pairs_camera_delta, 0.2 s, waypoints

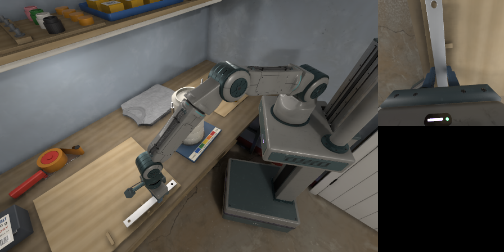R -130 286 708, -2 73 69, -71 -49 50, 27. Base. Camera 736, -3 -69 -73

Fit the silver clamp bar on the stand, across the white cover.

position x=+0 y=-3 z=-3 grip=-27 | base forward=+0 left=+0 turn_left=+0.0
